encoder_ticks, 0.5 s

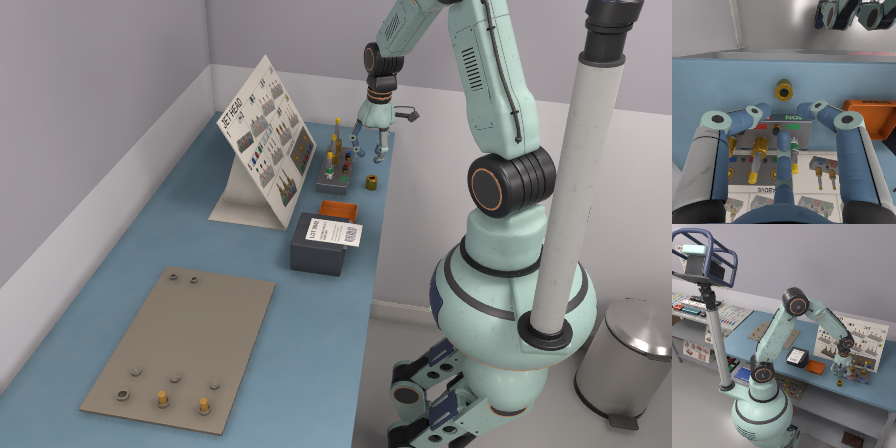R joints 54 20 117 10 38 -121, 245 -347 106, 1 -1 -100, 50 87 -1, 35, tips 0 -26 146, 22 12 146, -22 13 146. Torso joints 282. Base. Camera 209 908 807, 7 -80 -60, -99 -13 6
2657,2276,3376,2158,2484,672,35,0,-26,146,22,12,146,-22,13,146,282,0,0,2048

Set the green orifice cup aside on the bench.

2552,2304,3252,2128,2572,807,35,0,-26,147,22,13,146,-22,13,146,282,0,0,2048
